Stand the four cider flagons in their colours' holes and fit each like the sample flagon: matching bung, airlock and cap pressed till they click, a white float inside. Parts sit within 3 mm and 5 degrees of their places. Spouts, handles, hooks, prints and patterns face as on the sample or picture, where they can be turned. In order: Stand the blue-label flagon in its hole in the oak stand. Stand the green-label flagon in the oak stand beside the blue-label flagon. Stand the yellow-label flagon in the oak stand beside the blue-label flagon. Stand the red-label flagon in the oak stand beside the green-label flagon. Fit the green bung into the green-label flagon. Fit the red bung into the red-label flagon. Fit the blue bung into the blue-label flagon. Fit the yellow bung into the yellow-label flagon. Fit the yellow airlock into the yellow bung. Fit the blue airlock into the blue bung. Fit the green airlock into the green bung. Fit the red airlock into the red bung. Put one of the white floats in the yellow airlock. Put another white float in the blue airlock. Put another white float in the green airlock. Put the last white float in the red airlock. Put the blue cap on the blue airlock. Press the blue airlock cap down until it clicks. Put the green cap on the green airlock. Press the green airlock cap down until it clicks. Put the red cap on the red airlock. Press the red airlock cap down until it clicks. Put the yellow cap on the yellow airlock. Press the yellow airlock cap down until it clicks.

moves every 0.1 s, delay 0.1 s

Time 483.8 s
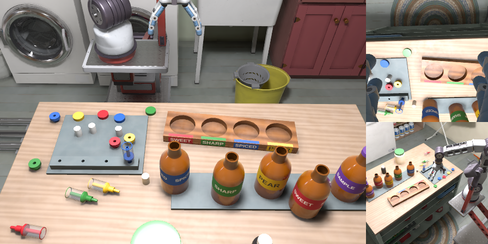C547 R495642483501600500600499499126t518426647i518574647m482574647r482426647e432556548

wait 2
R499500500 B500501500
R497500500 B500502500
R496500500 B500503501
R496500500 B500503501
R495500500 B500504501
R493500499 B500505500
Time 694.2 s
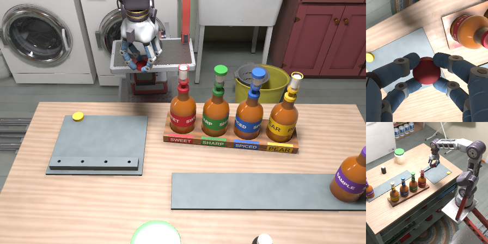C547 R474649449500600499592500460016t519484645i518515645m482515645r482484645e460557537

R541475491
R545481490
R548488489
R548495490
R531499493
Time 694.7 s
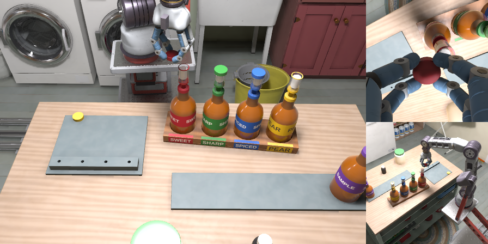C547 R497638444500600500592500460016t519484645i518515645m482516645r482484645e464558531

R512500498
hold
hold
hold
hold
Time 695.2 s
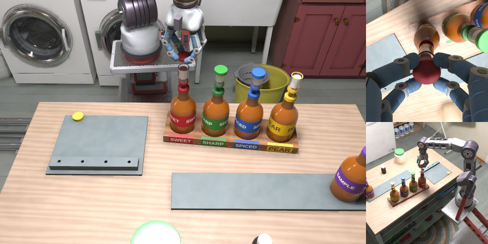C547 R503638443500600500592500460016t519484645i518515645m482516645r482484645e467558528

R499500499
hold
hold
hold
R500508501
R500515501
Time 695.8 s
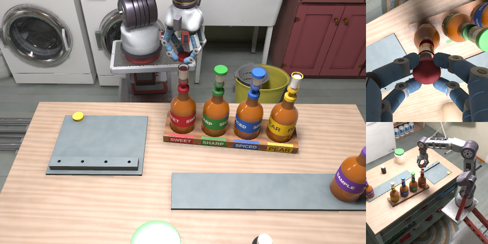C547 R502639443500600500592500460016t519484645i518515645m482516645r482484645e467558528

R500518501t499511496i501484494m501484494r501516494
R500516501i501484494m501484494r501516494
R500515501i501484494m501484494r501516494
R500513500i501484494m501484494r501516494
R500507500i501484494m501484494r501516494
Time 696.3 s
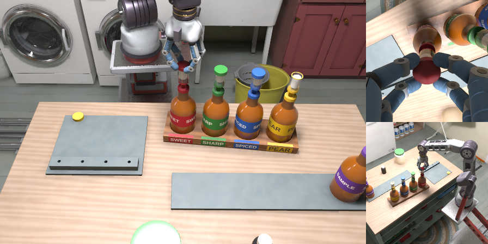C547 R503647443500600500592500460016t519484646i518516646m482516645r482484645e467559527

Ri501484494m501484494r501516494
Ri501484494m501484494r501516494
R500502500i501484494m501484494r501516494
Rt499508497i501488495m501488496r501512496
Rt500503499i500496499m500496499r500504499
R500501500t500499500i500501500m500501500r500499500
R500500500
R500500500t500499500
R500499500t500499500i500501500m500501500r500500499
Rt500497500i500502500m500503500r500498500
Ri500503500r500497500
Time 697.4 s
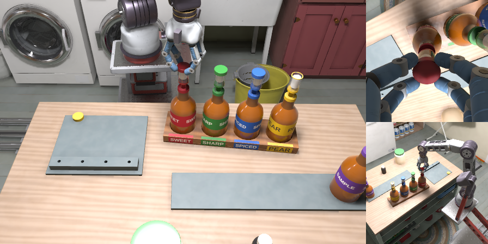C547 R503647443500600500592500460021t519481646i518518646m482518646r482482645e468559526

hold
Ri500501500r500499500
Ri500502500m500501500r500499500
R500498500t499499501m500502501r500499501
R500493500
